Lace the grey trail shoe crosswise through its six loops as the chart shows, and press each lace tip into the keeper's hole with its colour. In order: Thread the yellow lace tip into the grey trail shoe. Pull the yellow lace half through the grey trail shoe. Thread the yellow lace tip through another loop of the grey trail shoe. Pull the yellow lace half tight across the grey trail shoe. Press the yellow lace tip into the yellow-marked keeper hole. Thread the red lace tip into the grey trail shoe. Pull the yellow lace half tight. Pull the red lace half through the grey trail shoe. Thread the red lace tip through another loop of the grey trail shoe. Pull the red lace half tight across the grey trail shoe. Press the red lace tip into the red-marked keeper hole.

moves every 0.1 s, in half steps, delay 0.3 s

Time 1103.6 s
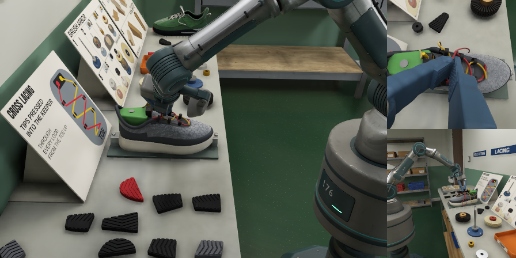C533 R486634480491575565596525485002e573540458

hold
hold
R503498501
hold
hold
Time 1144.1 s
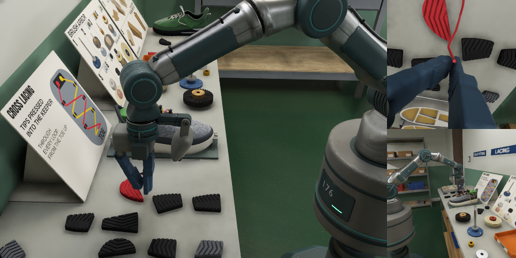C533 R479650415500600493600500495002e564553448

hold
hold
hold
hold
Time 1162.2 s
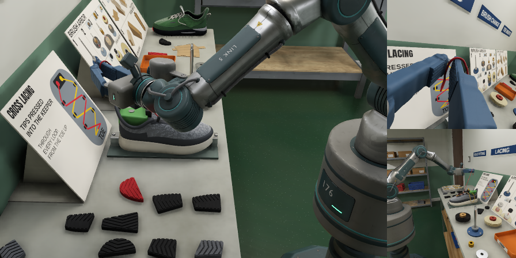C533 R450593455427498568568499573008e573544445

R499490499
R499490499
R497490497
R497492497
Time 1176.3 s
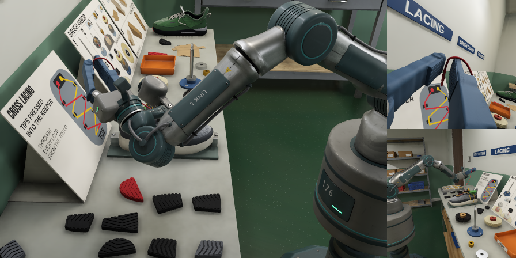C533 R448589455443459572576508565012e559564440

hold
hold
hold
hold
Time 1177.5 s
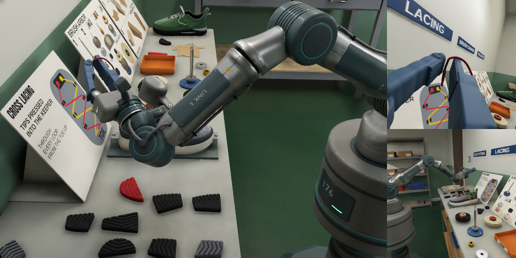C533 R448589455443459572576508565012e559564440

hold
hold
hold
hold
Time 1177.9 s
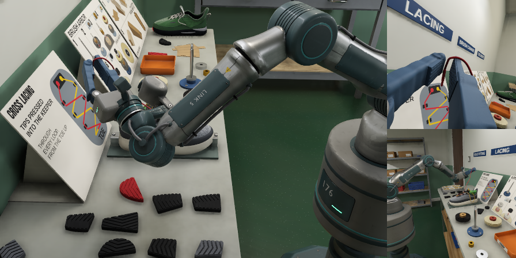C533 R448589455443459572576508565012e559564440

hold
hold
hold
hold
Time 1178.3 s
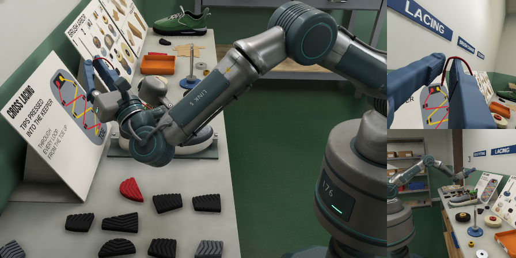C533 R448589455443459572576508565012e559564440

hold
hold
hold
hold
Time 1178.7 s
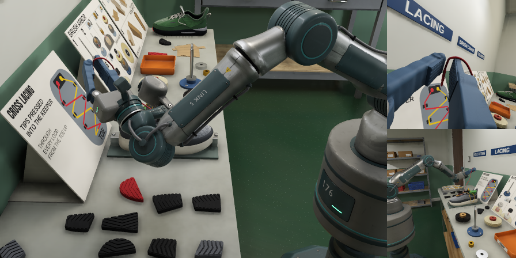C533 R448589455443459572576508565012e559564440

hold
hold
hold
hold
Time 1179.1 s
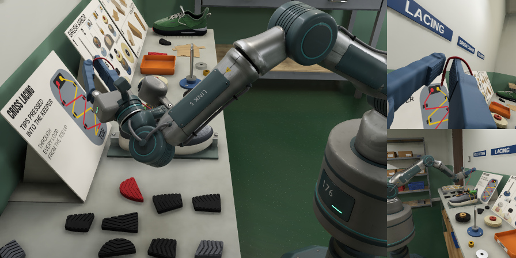C533 R448589455443459572576508565012e559564440

hold
hold
hold
hold
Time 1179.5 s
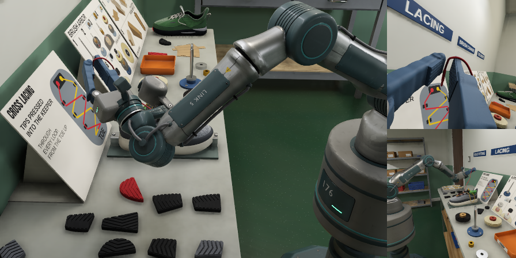C533 R448589455443459572576508565012e559564440

hold
hold
hold
hold
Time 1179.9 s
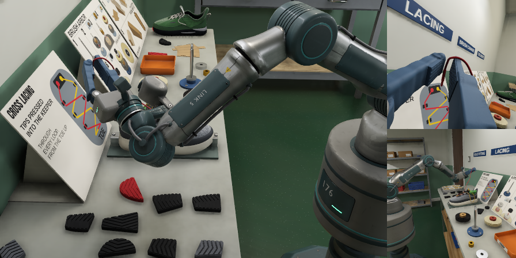C533 R448589455443459572576508565012e559564440

R503498500499500498500
R503498500495498497500
R502496499493498495500
R502496499495498497500
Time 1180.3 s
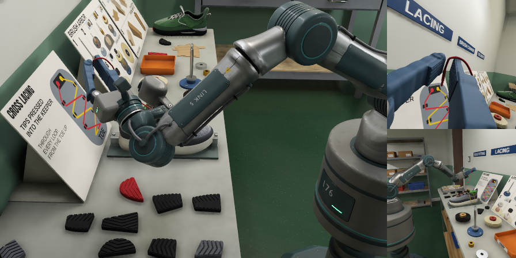C533 R448589456443460572576508565012e559564440

hold
hold
R503498500
hold
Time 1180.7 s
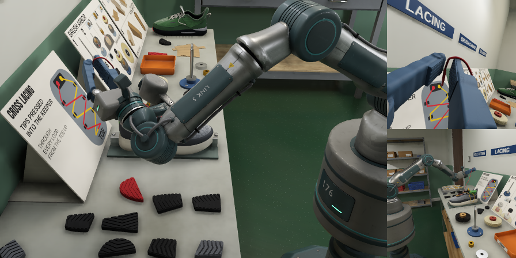C533 R448589455441464572575508565012e560562440

hold
hold
hold
R504498502500500500494
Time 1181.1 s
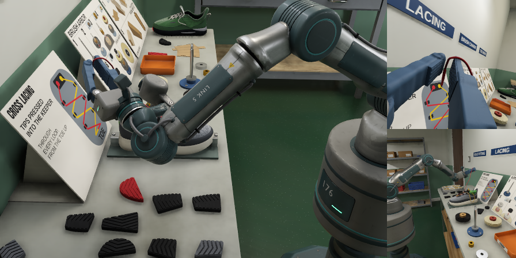C533 R448589455441464572575508565012e560562440

hold
hold
R501496502
hold
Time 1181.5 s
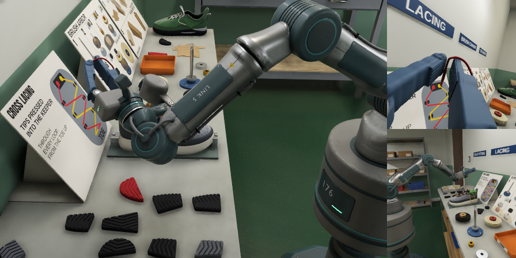C533 R448589455441464572575508565004e560562440

R503498500500500500497
R503498500
hold
hold
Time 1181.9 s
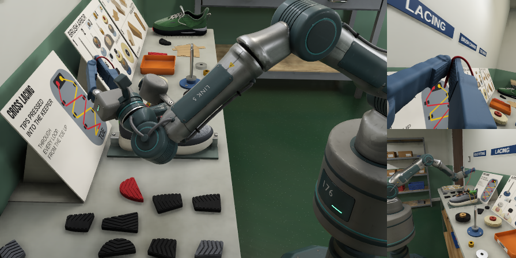C533 R448589455441464572575508565003e560561440

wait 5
R523514500492512493500
R543530500485524486500
R553538496484528482500
R552538500483528483500
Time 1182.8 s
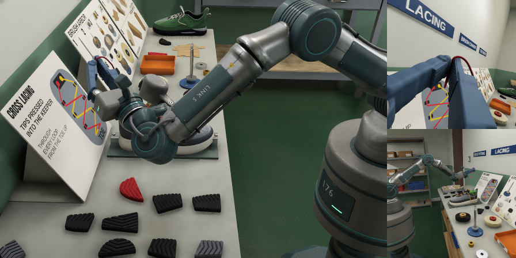C533 R448589455441464572575508565003e560562440

R551538504482530484500
R548540508483530483500
R545540512483530486500
R541538519484530491500
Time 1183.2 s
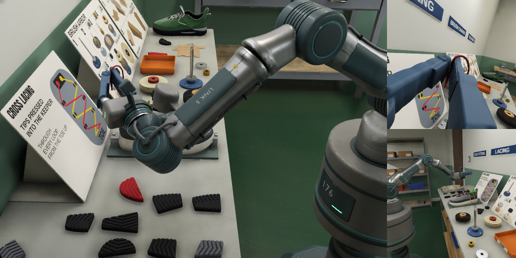C533 R458597455452479585587505550003e562562436

R536536527485532494500
R533538536484532496500
R528538543485532499500
R526536545486532499500
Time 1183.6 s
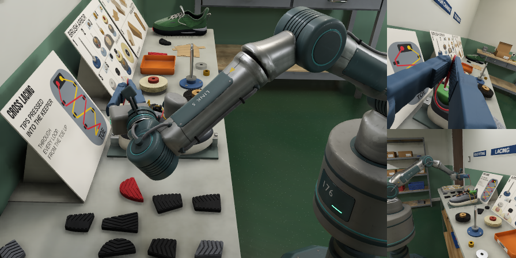C533 R467606457471493595596501529003e561565434

R523532542486530498500
R521526539488528500500
R515518537492520501500
R511514537496512501500
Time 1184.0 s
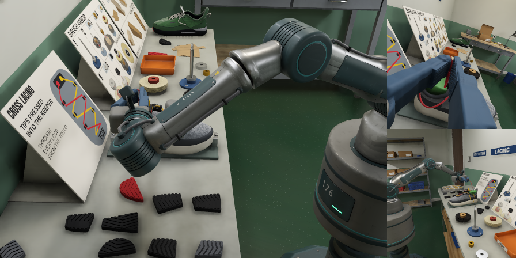C533 R473614465494505600600500506003e556572437

R511508535498508500500
R510506533498508500500
R507506531498510500500
R507506529500508500500
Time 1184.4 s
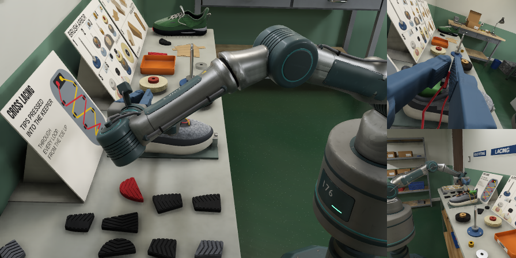C533 R475619473509511599600500490003e552576441

R506502519500504500500
R503496505500502500500
hold
hold
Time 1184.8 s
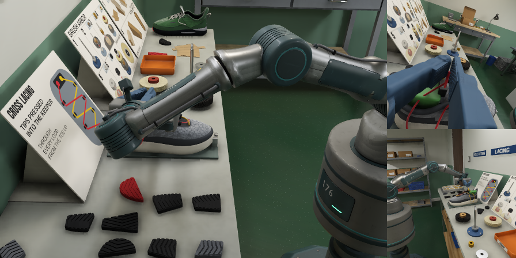C533 R477621480516512598599500484003e550577445

hold
hold
hold
R505502503
